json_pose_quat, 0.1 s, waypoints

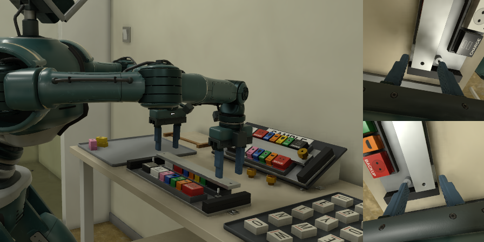R 532 18 81, 0 1 -100, 82 57 0, 56. L 358 264 82, -1 1 -100, -82 -57 0, 54. Base. Camera 410 -1107 435, -1 98 -19, 100 1 3
{"right": {"position": [0.532, 0.018, 0.081], "rotation": [0.001, -0.465, -0.885, -0.003], "gripper": 0.056}, "left": {"position": [0.358, 0.264, 0.082], "rotation": [0.003, -0.886, 0.463, 0.007], "gripper": 0.054}, "base": [0.000, 0.000, 0.000]}

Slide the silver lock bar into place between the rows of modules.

{"right": {"position": [0.531, 0.016, 0.054], "rotation": [0.001, -0.470, -0.882, -0.004], "gripper": 0.050}, "left": {"position": [0.357, 0.265, 0.054], "rotation": [0.004, -0.886, 0.463, 0.005], "gripper": 0.050}, "base": [0.000, 0.000, -0.001]}
